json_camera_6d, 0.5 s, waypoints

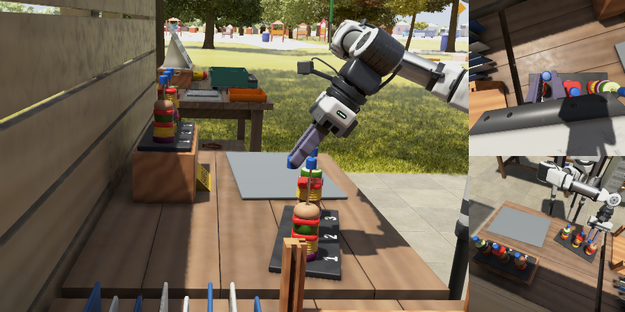R 110 2 865, -59 78 22, 0 -26 96, 19. Base. Camera 403, 3 -96 -26
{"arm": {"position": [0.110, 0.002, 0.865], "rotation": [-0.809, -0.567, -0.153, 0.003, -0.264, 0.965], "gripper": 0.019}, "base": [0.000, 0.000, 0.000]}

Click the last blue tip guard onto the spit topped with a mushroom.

{"arm": {"position": [0.155, 0.000, 0.831], "rotation": [-0.811, -0.545, -0.214, -0.075, -0.266, 0.961], "gripper": 0.000}, "base": [0.000, 0.000, 0.000]}
